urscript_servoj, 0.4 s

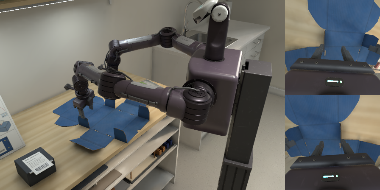R joints 98 32 -111 65 -67 23 135, 617 -199 92, 4 24 -97, -14 -96 -24, 59. L joints 95 3 -109 46 -64 23 131, 647 -3 93, 9 -26 -96, -15 -96 25, 60. Torso joints 740. Base. Camera -35 983 850, 31 -81 -49, -93 -36 1
servoj([1.7165, 0.5539, -1.9389, 1.1334, -1.1708, 0.4079, 2.3616]) # right
rq_move(117) # right
servoj([1.6548, 0.0484, -1.9109, 0.8005, -1.1097, 0.4096, 2.2874]) # left
rq_move(116) # left
set_torso([0.740])
set_base([0.000, 0.000, 0.0000])

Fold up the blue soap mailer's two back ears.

servoj([1.5898, 0.6022, -1.8384, 1.1406, -1.0104, 0.4635, 2.3684]) # right
servoj([1.5564, 0.0928, -1.8466, 0.8236, -0.9451, 0.4684, 2.3123]) # left
